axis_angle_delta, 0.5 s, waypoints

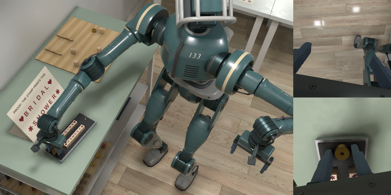R 633 -250 41, 1 -1 -100, 30 -96 1, 34. L 296 433 302, 0 0 -100, 0 -100 0, 110. Base. Camera 1044 499 1456, -50 -35 -79, -63 78 5

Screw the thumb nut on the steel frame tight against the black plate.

right position: 0.0 -0.1 -0.1; rotation: -0.01 0.00 1.00 48.7; gripper: 1.2
left position: 0.0 0.0 0.0
base: 0.0 0.0 0.0
